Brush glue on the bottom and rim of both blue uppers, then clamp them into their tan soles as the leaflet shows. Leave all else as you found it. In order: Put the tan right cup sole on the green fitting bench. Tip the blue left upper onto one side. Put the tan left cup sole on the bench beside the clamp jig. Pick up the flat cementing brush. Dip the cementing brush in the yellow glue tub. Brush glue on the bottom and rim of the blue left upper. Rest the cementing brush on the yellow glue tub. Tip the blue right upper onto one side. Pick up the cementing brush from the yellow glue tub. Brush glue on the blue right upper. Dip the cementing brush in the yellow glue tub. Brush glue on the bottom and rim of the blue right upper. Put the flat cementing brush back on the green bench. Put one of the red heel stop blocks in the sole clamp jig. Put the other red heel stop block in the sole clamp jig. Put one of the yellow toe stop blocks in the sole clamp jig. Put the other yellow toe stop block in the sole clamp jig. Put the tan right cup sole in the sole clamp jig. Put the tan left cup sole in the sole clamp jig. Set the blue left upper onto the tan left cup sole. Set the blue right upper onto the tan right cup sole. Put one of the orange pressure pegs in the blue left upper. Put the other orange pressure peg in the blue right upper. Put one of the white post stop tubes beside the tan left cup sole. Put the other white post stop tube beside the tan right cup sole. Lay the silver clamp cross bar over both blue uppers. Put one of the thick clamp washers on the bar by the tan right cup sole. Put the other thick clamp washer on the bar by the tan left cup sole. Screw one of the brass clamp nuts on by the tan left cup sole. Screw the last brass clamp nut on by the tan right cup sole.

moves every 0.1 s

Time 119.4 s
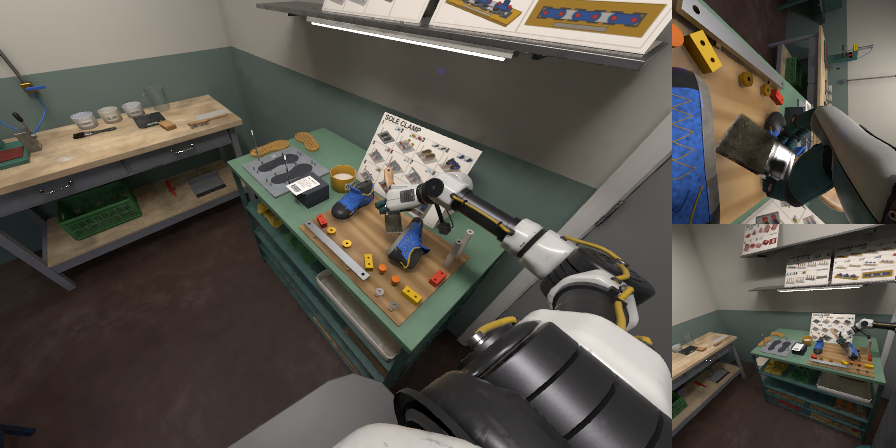C546 R544637401496580560400499494045t517513625i524573625m507574625r490543556l478542551e596587300 E470545

R522496521t501533492i498485497m499485495
R522496521
R522496521
R520497519
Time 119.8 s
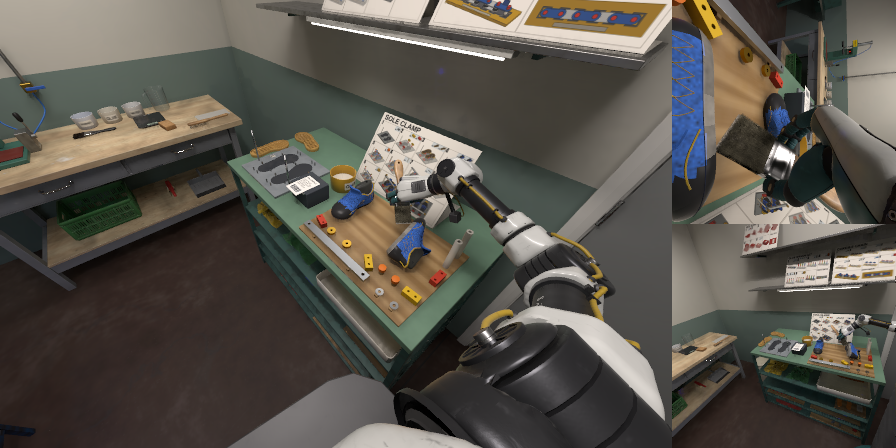C546 R553636411495580560400499494045t517514625i523574626m507574625r490543556l478542551e589591306 E470545

R517498517
R507499514t500532492i499484496
R494501510
R478506494
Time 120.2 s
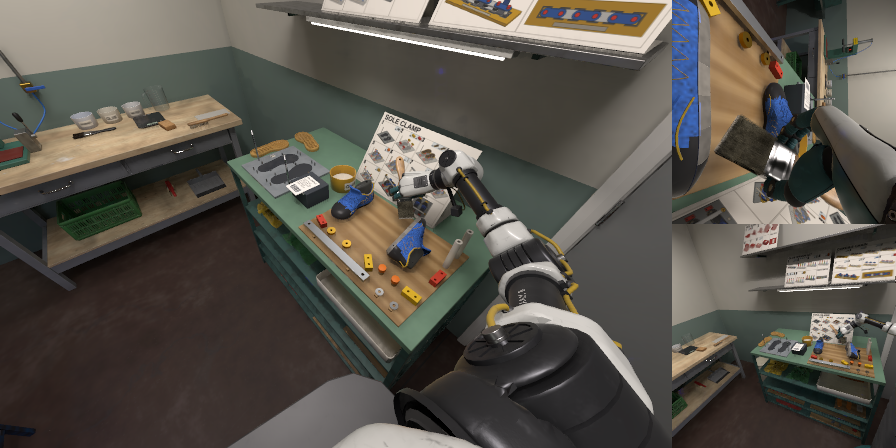C546 R554637416495580560400499494045t516514624i524573625m507574625r490543556l478542551e581594311 E470545

R465512477
R460515467
R458516464
R458516466
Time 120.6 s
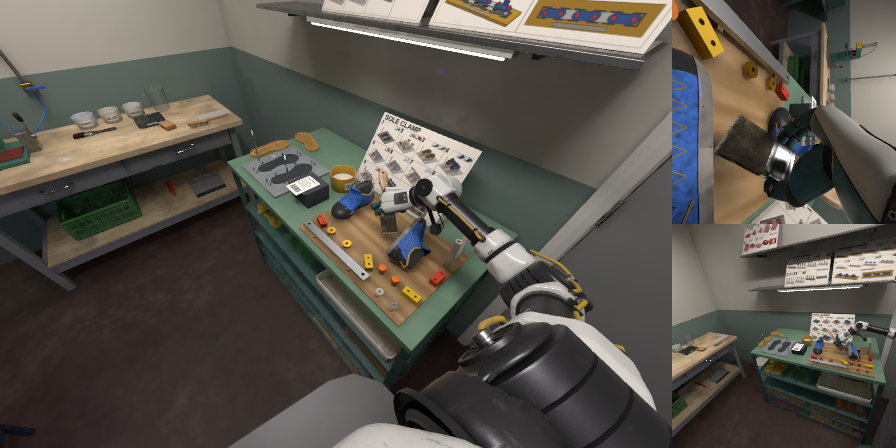C546 R538644403496580560400500494045t515514624i524573625m507574625r490543556l478542551e586600303 E470545

R461515468
R476510474
R491505480
R505501490
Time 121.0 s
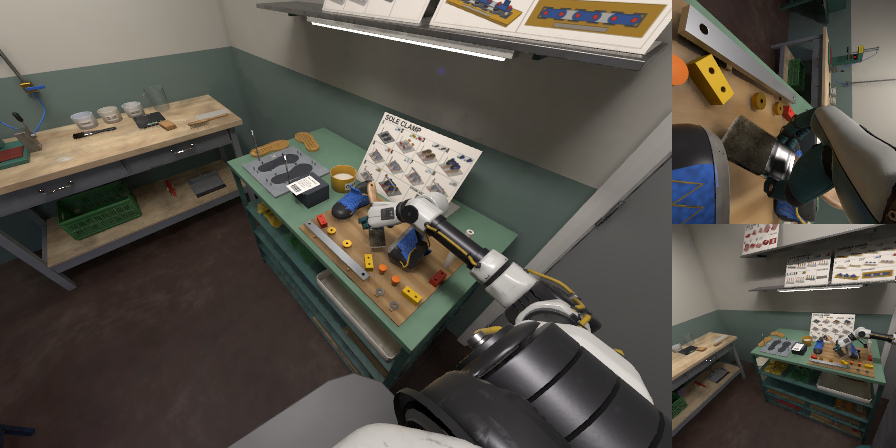C546 R530648394496580560400499494045t515514624i524573625m507574625r490543556l478542551e587605296 E470545

R513499500
R518497510
R520495516
R522494520
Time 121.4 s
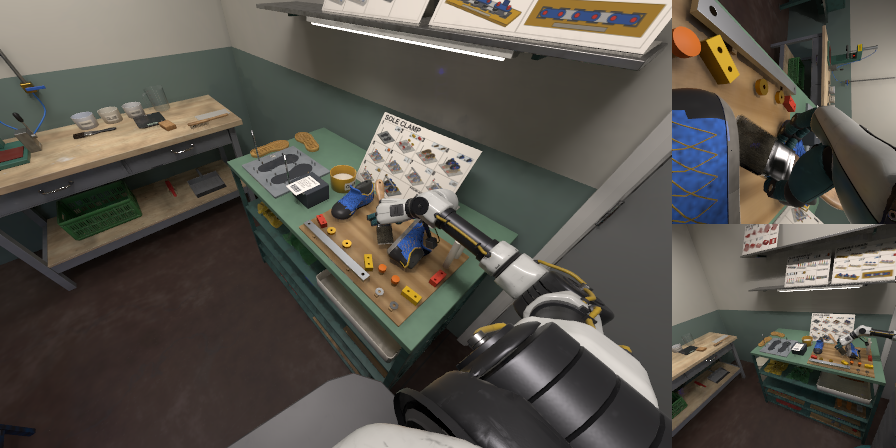C546 R538647399496580560400499494045t516514624i524573625m507574625r490543556l478542551e590600298 E470545

R522494520
R522498521
R521503521
R519507521
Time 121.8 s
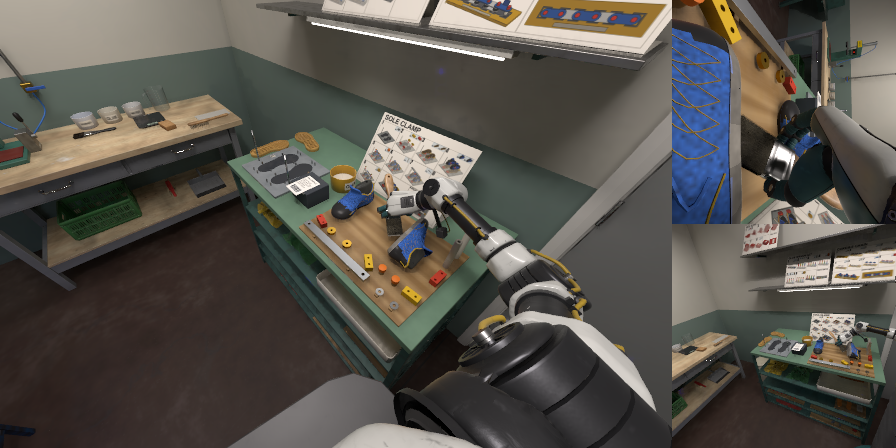C546 R547648408496580560400499494045t516514624i524573625m507574625r490543556l478542551e585600303 E470545

R518508521
R517505520
R517502517
R517498512
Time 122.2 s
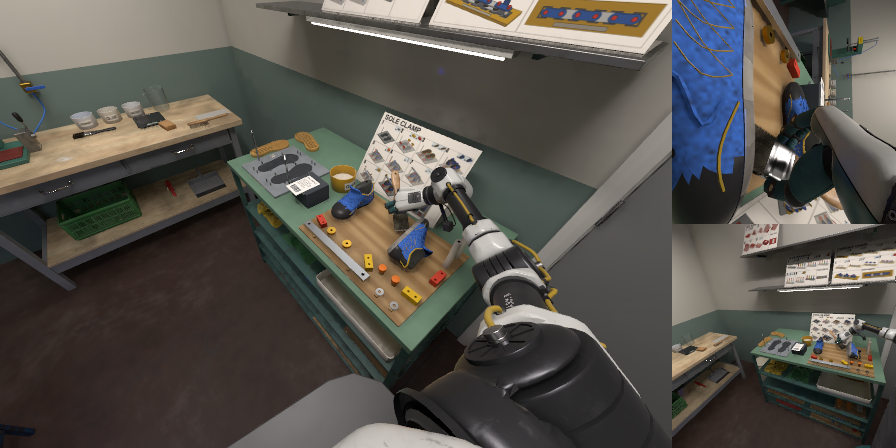C546 R555651416495580560400499494045t515514624i524573625m507574625r490543556l478542551e576600312 E470545

R516495507
R516491504
R515488502
R513485500
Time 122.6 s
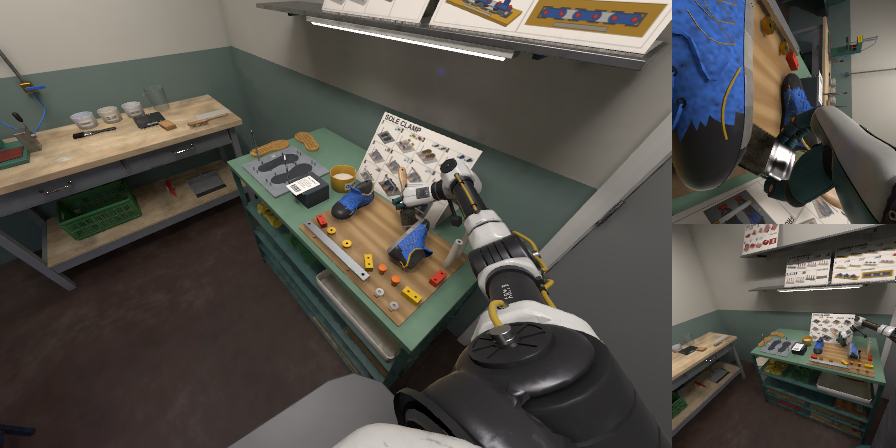C546 R561648419496580560400499494045t515514624i524573625m507574625r490543556l478542551e574596316 E470545

R511483498
R507481496
R504480493
R500481491
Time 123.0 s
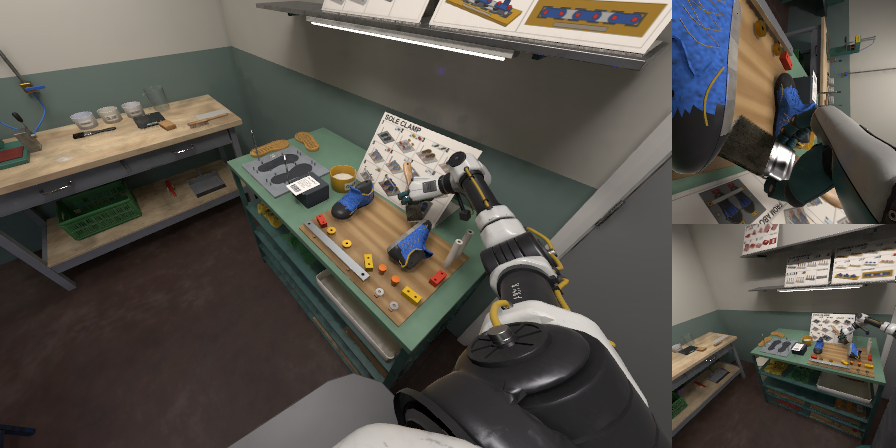C546 R564641418496580560400499494045t515514624i524573625m507574625r490543556l478542551e578593315 E470545

R497482490
R492484490
R489488489
R492492492
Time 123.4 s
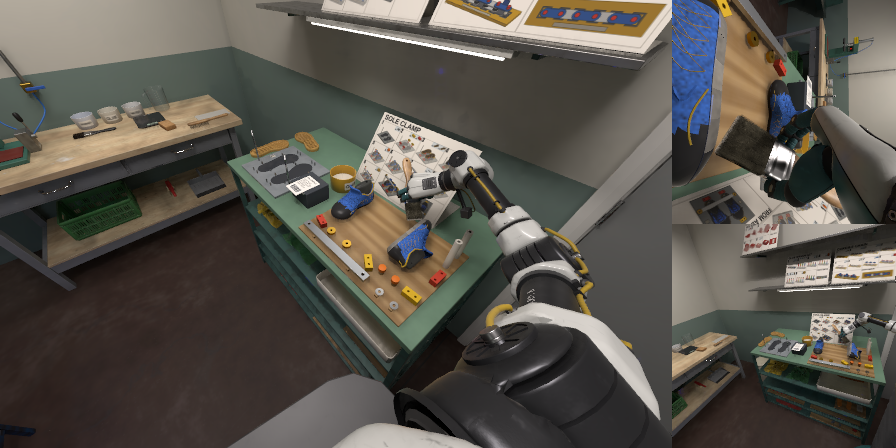C546 R561636414496580560400499494045t515514624i524573625m507574625r490543556l478542551e585591310 E470545

R496496496
hold
hold
hold
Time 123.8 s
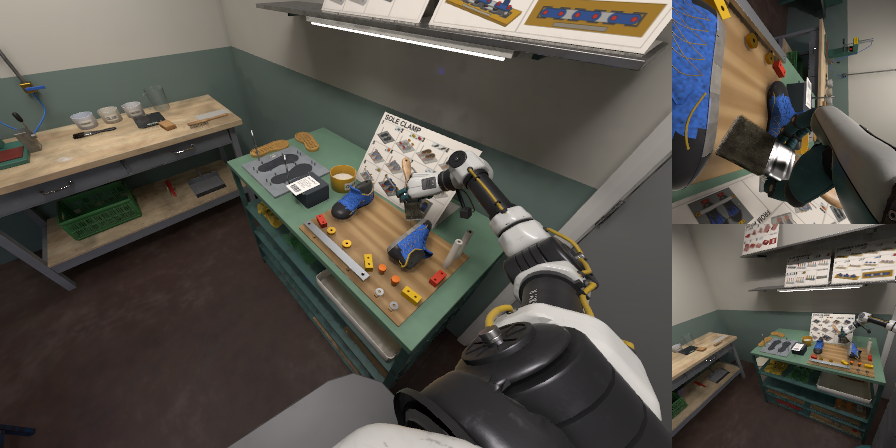C546 R561636414496580560400499494045t515514624i524573625m507574625r490543556l478542551e586591309 E470545

R492496495
R485493493
R482488500
R484485508
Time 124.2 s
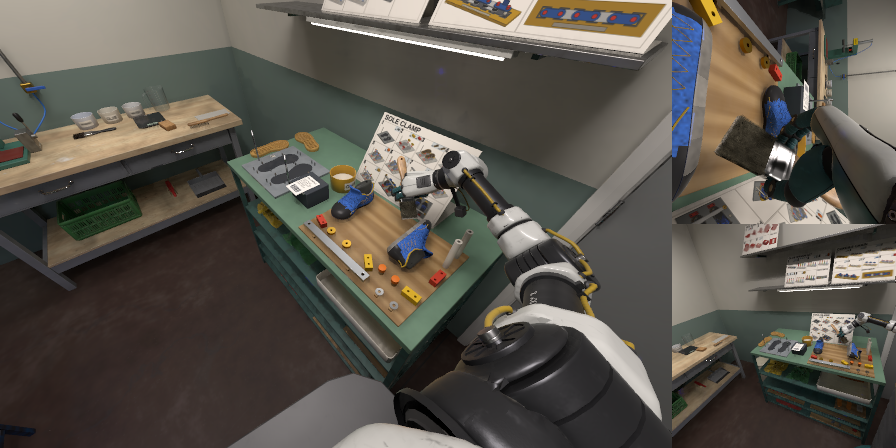C546 R555633414496580560400499494045t515514624i524573625m507574625r490543556l478542551e586591309 E470545

R489488508
hold
R499498499
hold
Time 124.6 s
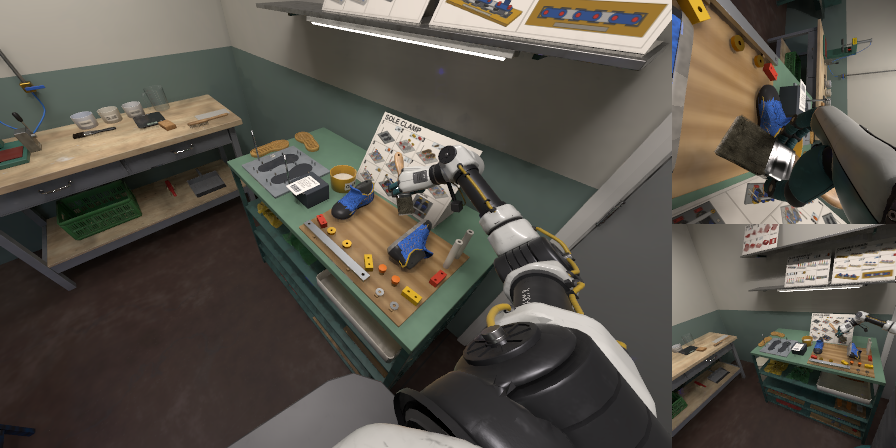C546 R554632415496580560400499494045t515514624i524573625m507574625r490543556l478542551e583593311 E470545

hold
R498498499498505502500
R495498500496510504500
R492498501493516506500
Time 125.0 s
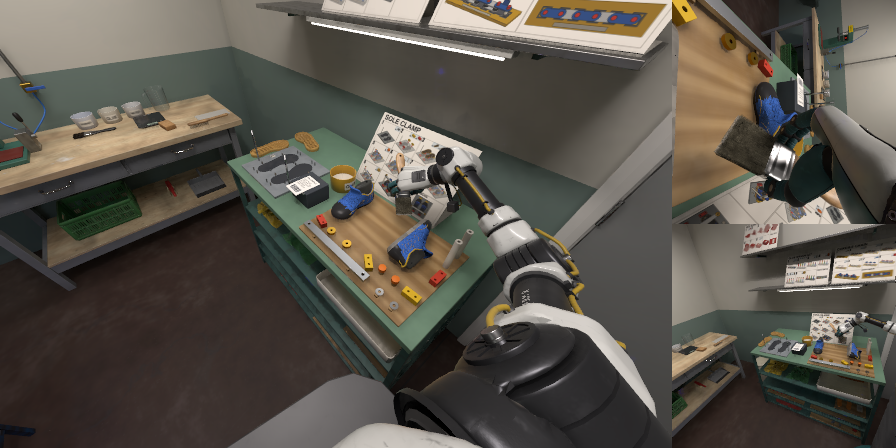C546 R553632416498582557400495504045t515514624i524573625m507574625r490543556l478542551e583593311 E470545

R489498502491521508500
R487498503489526511500
R484498502488530514500
R483497502489532516500
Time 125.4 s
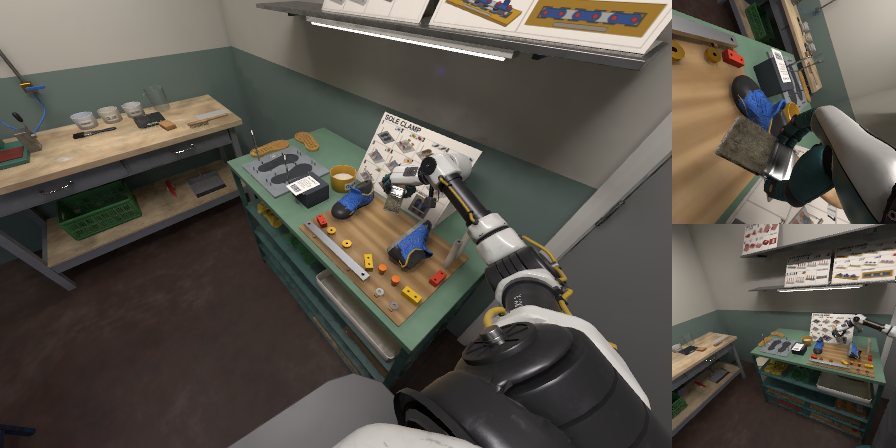C546 R548632417503591542411483543045t515514624i524573625m507574625r490543556l478542551e581598310 E470545

R482498501489533517500
R483498501490533517500
R483499500491534518500
R484500499493535518500t503532493i499485497m499485495
